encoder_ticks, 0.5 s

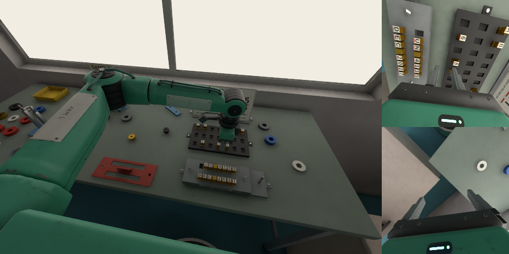R joints 99 90 -82 110 -84 106 -124, 429 -549 230, -1 -1 -100, 58 81 -1, 110. L joints 90 12 -97 96 89 -84 -6, 526 -52 77, 0 1 -100, 100 -1 0, 30. Torso joints 622. Base. Camera 135 10 564, 69 12 -72, 17 -99 0
3180,3078,1110,3300,1087,3257,637,110,3071,2183,950,3143,3058,1094,1976,30,622,0,0,2048

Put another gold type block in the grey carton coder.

3175,3081,1105,3304,1084,3248,637,110,3051,2017,962,2796,3069,1088,1795,30,628,0,0,2048
